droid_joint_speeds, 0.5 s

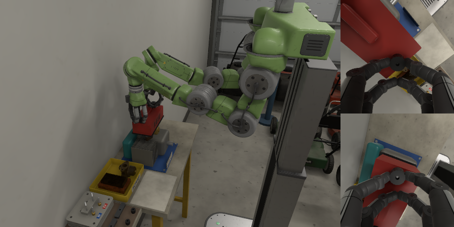R joints -17 8 71 39 105 165 -80, 544 -57 1129, -1 0 -100, -93 -37 1, 18, tips 18 -17 146, 18 18 146, -18 6 142, -18 -5 142. L joints -11 9 83 19 123 144 88, 564 101 1128, -1 0 -100, -69 72 1, 18, tips 19 17 146, 18 -17 146, -18 -5 142, -18 6 142. Torso joints 846. Base. Camera 156 1040 1771, 23 -83 -51, -96 -27 0

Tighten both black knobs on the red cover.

[0.03, 0.18, -0.14, -0.04, -0.01, 0.00, 2.14, 0.97, 0.000, 0.000, 0.000, 0.000, 0.000, 0.000, 0.000, 0.000, 0.000, 0.000, 0.000, 0.000, -0.07, 0.10, 0.03, -0.16, 0.04, -0.06, -2.07, 0.98, 0.000, 0.000, 0.000, 0.000, 0.000, 0.000, 0.000, 0.000, 0.000, 0.000, 0.000, 0.000, -0.012, 0.000, 0.000, 0.000]
